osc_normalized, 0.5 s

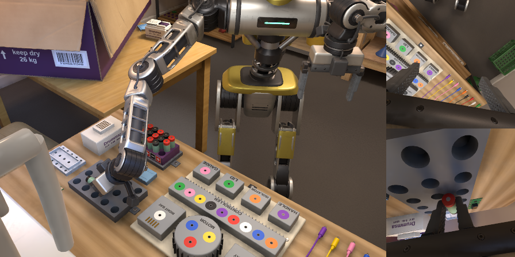R 490 -489 46, -33 -57 -75, 87 -50 0, 20. L 392 99 322, 0 0 -100, 0 100 0, 110. Base. Camera 1165 -178 797, -79 -5 -62, -8 100 1

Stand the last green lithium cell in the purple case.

[0.014, 0.023, 0.138, 0.410, -0.281, -0.037, 0.80, 0.000, 0.000, 0.000, 0.000, 0.000, 0.000, -1.00, 0.000, 0.000, 0.000]
